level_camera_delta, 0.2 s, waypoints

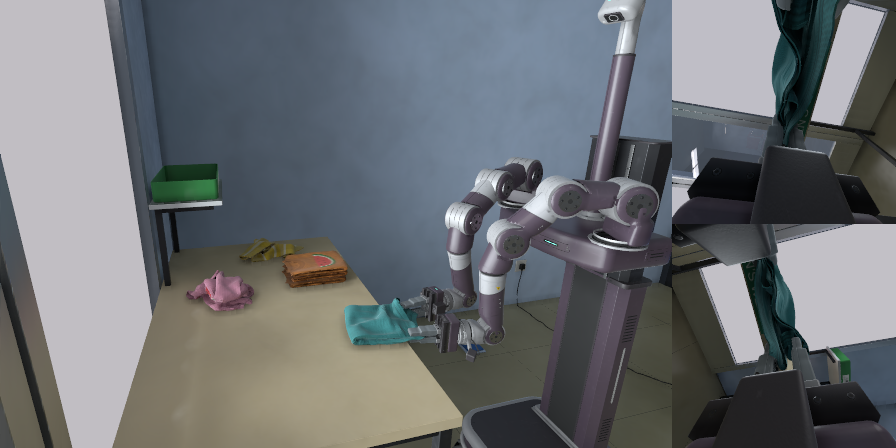R 214 624 1110, -91 0 -41, -1 -100 1, 23. L 212 627 978, -99 -1 -13, -1 100 0, 9. Base. Camera 639, 0 30 95, 100 0 0

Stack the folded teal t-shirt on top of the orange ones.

R500491500500500500523 L500500500500500500496 B500500500
